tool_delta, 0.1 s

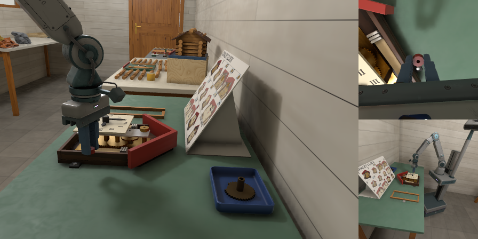R -200 295 583, 0 100 1, -35 1 -94, 19. Base. Camera 1186, 2 35 94, 100 -5 0

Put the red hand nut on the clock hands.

R485456460500500476481 B500500500
